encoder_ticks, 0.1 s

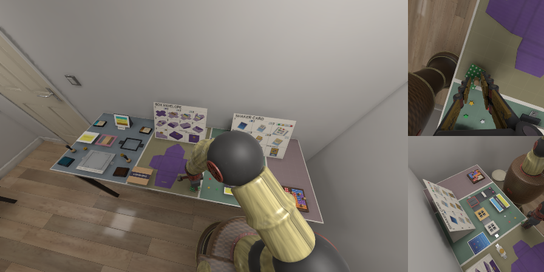R joints -46 6 50 102 0 21 113, 325 311 37, 0 1 -100, 92 39 0, 26. Torso joints 300. Base. Camera 49 209 925, 61 11 -79, 18 -98 0
1520,2116,2617,3213,2053,2288,3337,26,300,0,0,2048

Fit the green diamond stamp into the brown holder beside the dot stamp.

1517,2116,2618,3213,2044,2285,3349,0,300,0,0,2048
